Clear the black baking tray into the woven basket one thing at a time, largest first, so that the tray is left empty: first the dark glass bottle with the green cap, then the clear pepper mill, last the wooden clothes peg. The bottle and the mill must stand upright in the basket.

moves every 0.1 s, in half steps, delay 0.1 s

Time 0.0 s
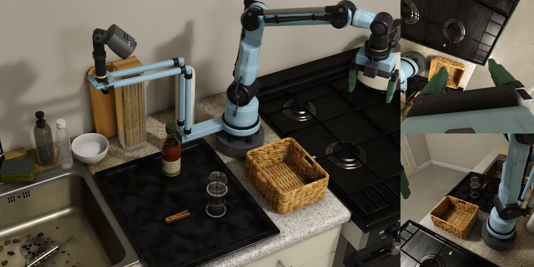C540 R614769619507600504587496450094

hold
R489502500502496499500
R471506498504490499500
R447510497506480498500
R424514498507472497500
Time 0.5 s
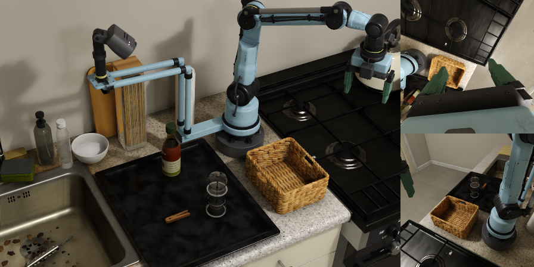C540 R607770619507599507590496457094

R411516498509468496500
R404518497512466497500
R400518497513464499500
R397518495511462500500
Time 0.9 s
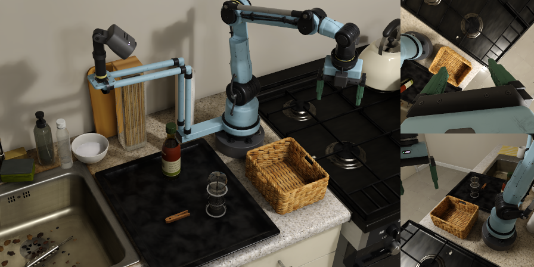C540 R587774618507598517598496481094

R395518496512462502500
R398518497512464502500
R395518496512464504500
R395518494512462504500
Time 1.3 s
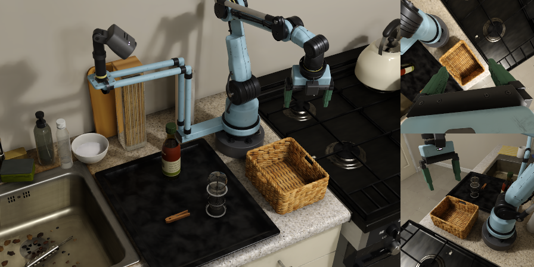C540 R565778618501596527600497508094

R393516495513462506500
R395516494511462506500
R396516494509462507500
R392518493510462509500
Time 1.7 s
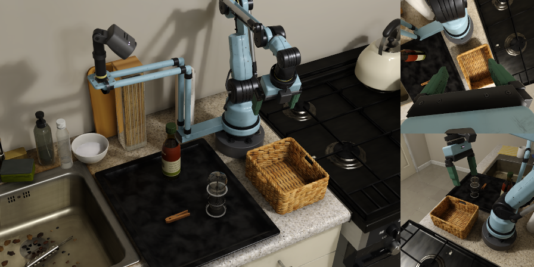C540 R542782617491594534593497535094

R392518493510464509500
R392516493510464509500
R393516491511462511500
R392516489509462512500
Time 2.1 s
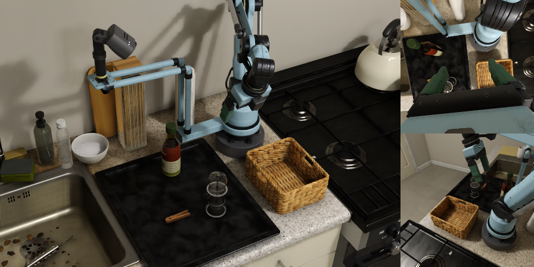C540 R519786616477590537581497559094

R395516490507462512500
R403514493507462512500
R412510496507462512500
R426508499507462512500
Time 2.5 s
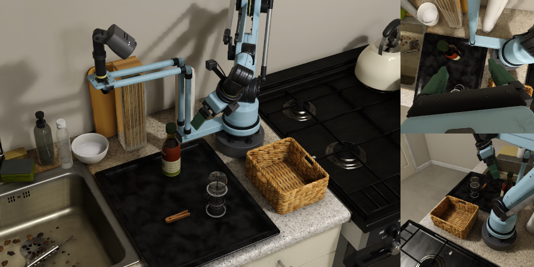C540 R499789615461586533562498579094

R438506501505462513500
R444506500503462514500
R447504502503462514500
R449504503503462514500
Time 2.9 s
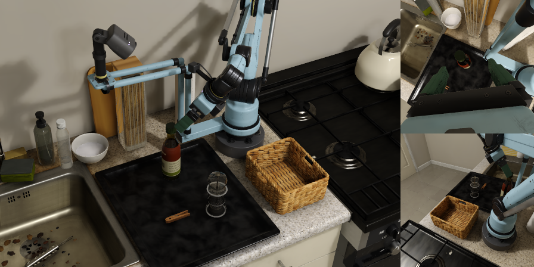C540 R486791616446581523537499593094

R451504502503464514500
R453504501501466514500
R462504502500472511500
R473502502501478508500
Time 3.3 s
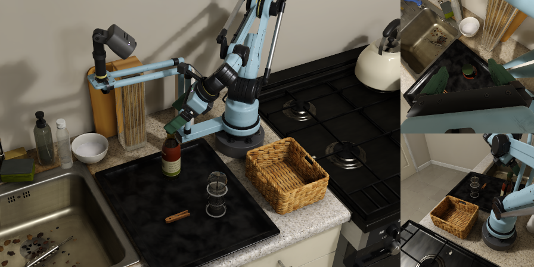C540 R476792616435575509514500599094

R483500500500486506500
hold
hold
R502502499
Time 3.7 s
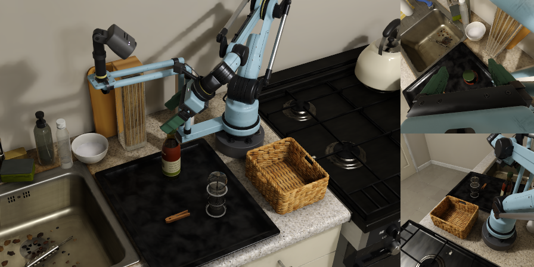C540 R474792616433574505507500600094

R502512499
R502524499
R504536499499498498500
R504548499
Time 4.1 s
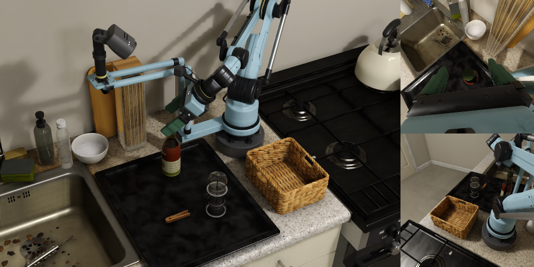C540 R475796616433574505507500600094

R504558499500498500500
R504564499
R502564499
R500562500
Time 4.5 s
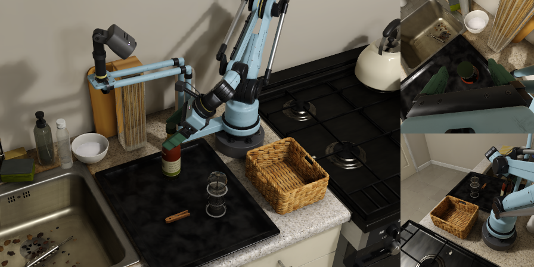C540 R475810616432574504506500600094

R500554500
R502544499
R502532499
R500520500
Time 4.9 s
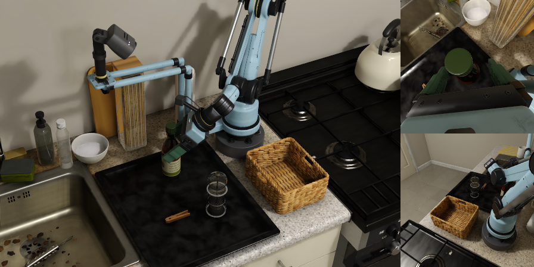C540 R475820616432574504506500600094

hold
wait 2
R500500500500500500460
R500500500500500500460
R500500500500500500460
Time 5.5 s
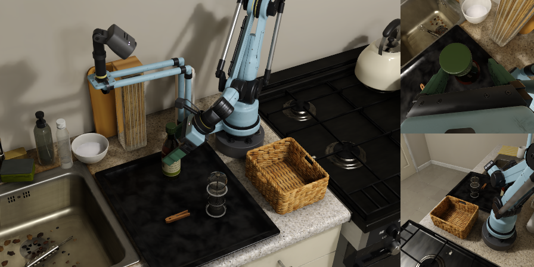C540 R475821616433574504506500600094

hold
R500500500500500500460
R500500500500500500460
R500500500500500500460
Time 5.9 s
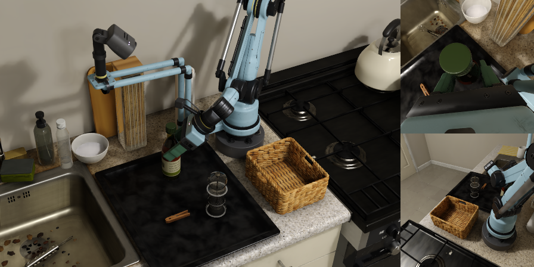C540 R475821616433574504506500600054

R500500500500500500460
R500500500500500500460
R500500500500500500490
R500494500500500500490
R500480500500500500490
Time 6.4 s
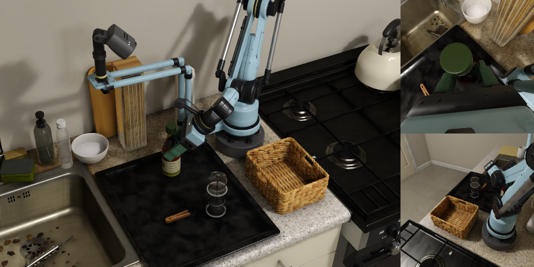C540 R475821616433574504506500600053

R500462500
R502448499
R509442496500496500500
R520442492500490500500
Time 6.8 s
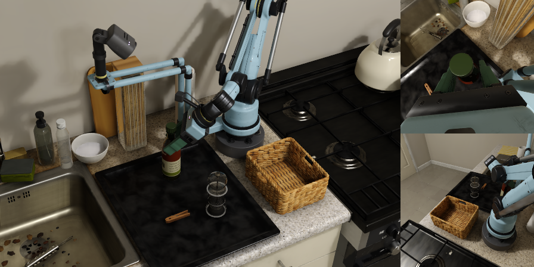C540 R476812616433574504506500600054

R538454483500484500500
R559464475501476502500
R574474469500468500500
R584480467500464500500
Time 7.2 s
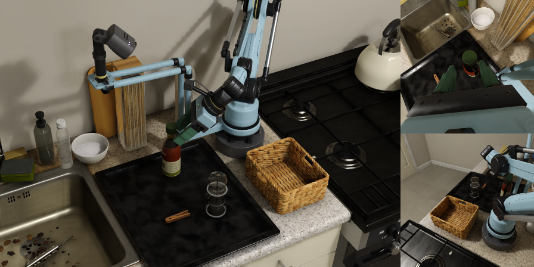C540 R486802612433574494491500600054

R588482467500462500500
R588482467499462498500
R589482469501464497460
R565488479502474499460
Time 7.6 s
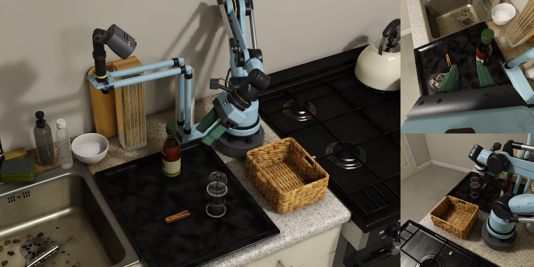C540 R504798605437574476464500593043

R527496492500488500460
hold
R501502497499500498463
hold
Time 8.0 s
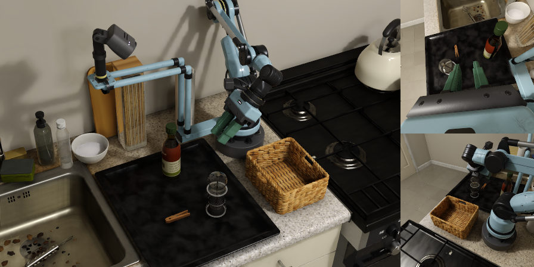C540 R510797603439574471457500590015

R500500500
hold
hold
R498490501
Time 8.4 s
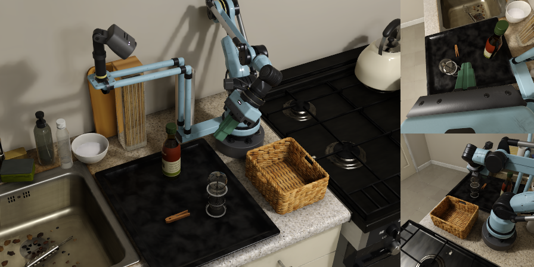C540 R510797603439574471457500590000

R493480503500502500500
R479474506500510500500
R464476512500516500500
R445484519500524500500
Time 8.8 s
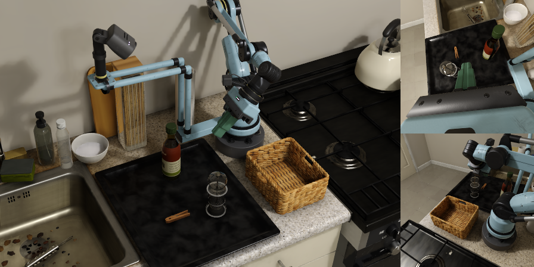C540 R507793604438574474461500592000

R430494525500530500540
R420500527501534502540
R417502529501536502540
R417500530501534502540
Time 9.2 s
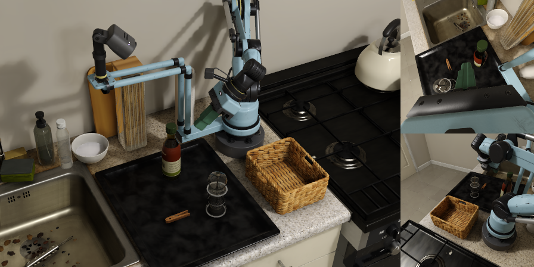C540 R492792609434574488483500598000

R424500530500530500540
R440500523498524501540
R457500517499518503540
R478498509501510502540
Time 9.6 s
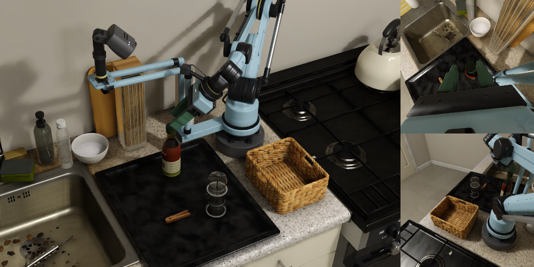C540 R477792615433574502503501600058

R493500503501502502529
hold
R500500500500500500500
R500500500
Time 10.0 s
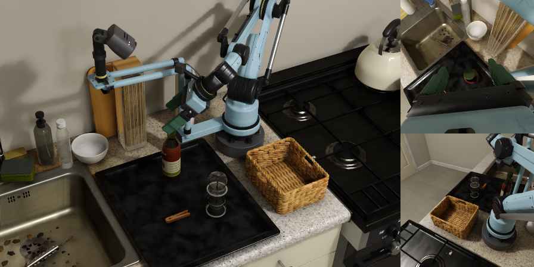C540 R475792616432574504506500600094

R500510500
R502524499
R502538499
R500550500
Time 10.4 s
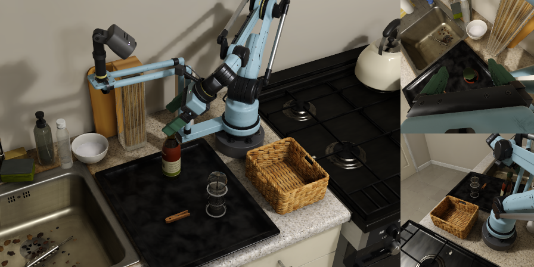C540 R475795616433574504506500600094

R500558500
R500562500
R500564500
R500562500
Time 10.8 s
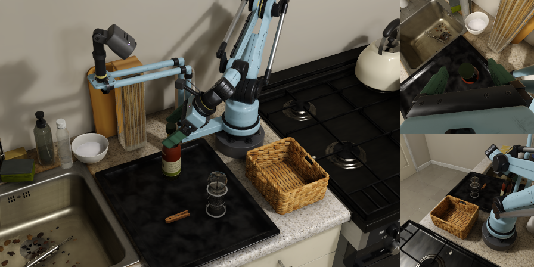C540 R475808616432574504506500600094

R502556499
R502544499
R500532500
R500520500
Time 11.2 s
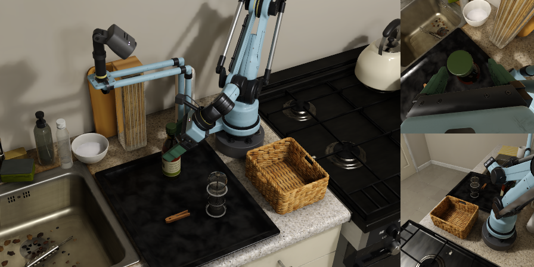C540 R475819616432574504506500600094

hold
hold
R500500500
hold
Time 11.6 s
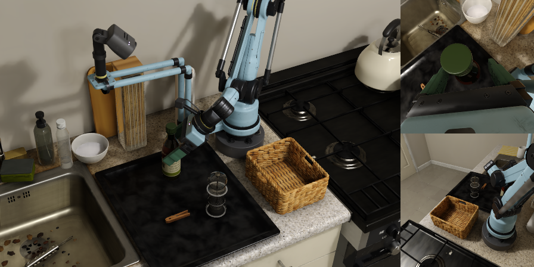C540 R475821616433574504506500600094

R500500500500500500460
R500500500500500500460
R500500500500500500460
hold
R500500500500500500460
R500500500500500500460
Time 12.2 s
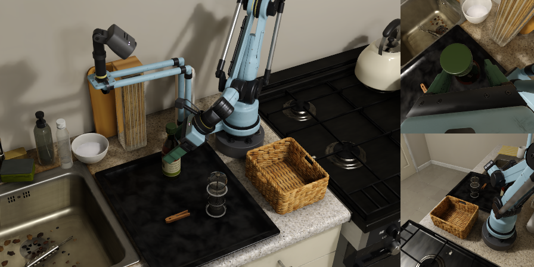C540 R475821616433574504506500600062

R500500500500500500460
R500500500500500500490
R500498500500500500490
R500486500500500500490
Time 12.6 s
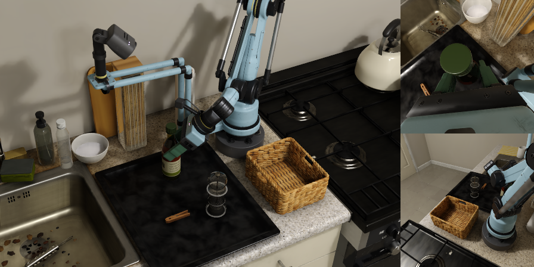C540 R475821616433574504506500600053

R500472500
R500456500
R503442497501498502500
R514438492501494502500
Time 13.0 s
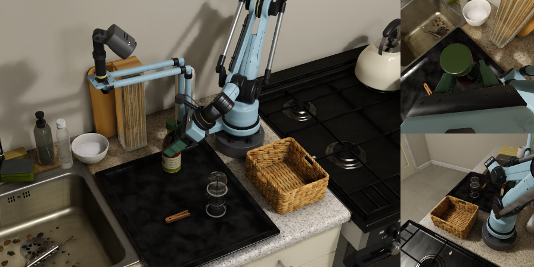C540 R475814616433574504506500600053

R526446485500488500500
R545458478500478500500
R561470469500470500500
R572478465500466500500
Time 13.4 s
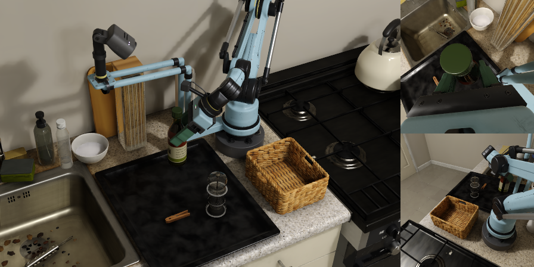C540 R483803612433574496493500600053

R579484465500464500500
R582486468500464500500
R583484471500462500500
R584484473500462500500
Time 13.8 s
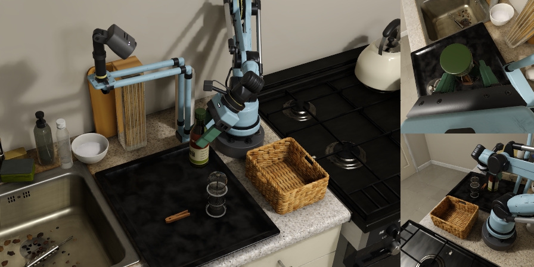C540 R500799605436574478467500595053

R585484475500464500500
R586484477500464500500
R585484481500462500500
R584486484500462500500
